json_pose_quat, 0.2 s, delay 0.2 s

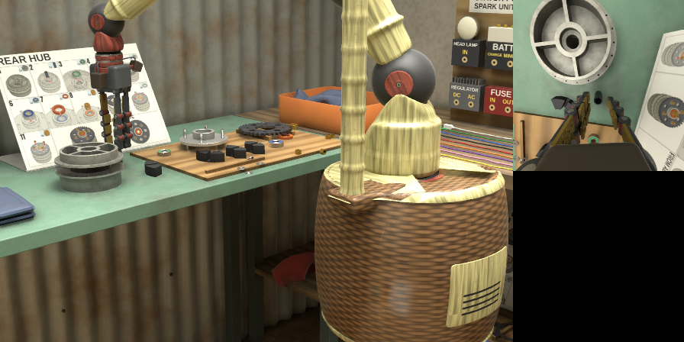R 584 397 916, 0 0 -100, 95 32 0, 36. Base. Camera -975 1071 1306, 79 -55 -27, -57 -82 -1
{"arm": {"position": [0.584, 0.397, 0.916], "rotation": [0.001, 0.585, 0.811, -0.002], "gripper": 0.036}, "base": [0.000, 0.000, 0.000]}

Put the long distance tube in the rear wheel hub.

{"arm": {"position": [0.585, 0.394, 0.903]}}
